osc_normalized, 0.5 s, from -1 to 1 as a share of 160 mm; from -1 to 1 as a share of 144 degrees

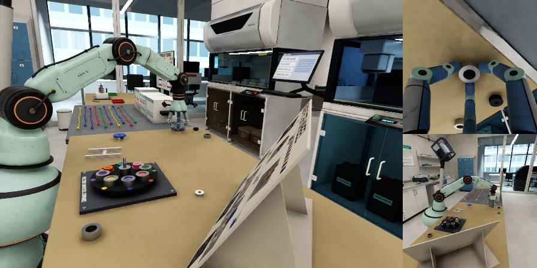R 615 124 18, 1 0 -100, 99 -13 1, 36, tips 0 -27 146, 22 12 146, -23 13 146. Base. Camera -86 -878 328, 63 73 -27, 76 -65 4

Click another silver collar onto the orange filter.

[0.000, 0.000, 0.000, 0.000, 0.000, 0.000, 0.81, 0.000, 0.171, -0.091, -0.203, -0.117, -0.153, 0.206, -0.119, -0.147, 0.000, 0.000, 0.000]
